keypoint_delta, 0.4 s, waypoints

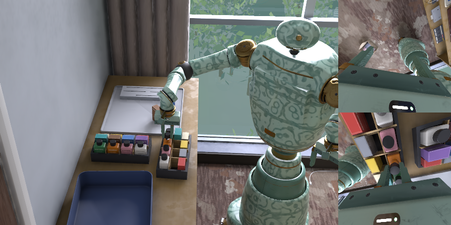R -8 1235 1600, 0 100 0, -99 0 10, 26. L 590 1135 1247, 0 100 0, -66 0 76, 110. Base. Camera 1352, 0 57 82, 100 0 0

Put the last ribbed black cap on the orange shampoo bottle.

R500504500496501501506501501 L500500500 B500500500
